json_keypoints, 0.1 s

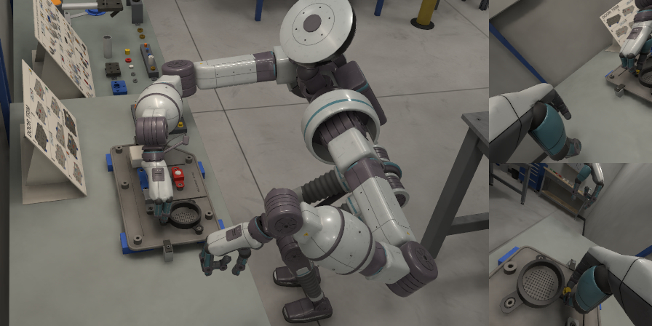R 651 346 74, -1 0 -100, -4 100 0, 0, tips 21 43 153, 24 74 155, 9 54 85. L 518 665 194, 1 -1 -100, -100 2 -1, 29, tips 22 -24 153, 22 -93 155, 9 -54 92. Base. Camera 717 1616 1348, -17 -75 -64, -98 14 10
{"right": {"points": [652.0, 345.8, 193.7, 651.8, 335.7, 73.7, 650.9, 356.1, 73.7], "thumb": [21.1, 43.1, 153.0], "index": [23.9, 73.6, 155.1], "middle": [8.8, 54.2, 84.6]}, "left": {"points": [517.1, 666.0, 314.1, 493.7, 665.2, 193.8, 542.7, 664.0, 194.3], "thumb": [21.6, -24.0, 153.1], "index": [21.6, -92.5, 154.8], "middle": [8.8, -54.2, 92.4]}, "base": [0.0, 0.0, 0.000]}

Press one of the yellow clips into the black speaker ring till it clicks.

{"right": {"points": [652.0, 345.9, 196.7, 651.8, 335.9, 76.7, 650.9, 355.9, 76.7], "thumb": [21.3, 48.0, 151.9], "index": [24.8, 68.6, 153.1], "middle": [8.8, 54.1, 81.8]}, "left": {"points": [517.2, 666.2, 313.8, 493.9, 665.4, 193.6, 542.8, 664.2, 194.1], "thumb": [21.3, -23.7, 153.1], "index": [21.6, -92.1, 154.1], "middle": [8.8, -54.3, 92.6]}, "base": [0.1, 0.1, -0.001]}
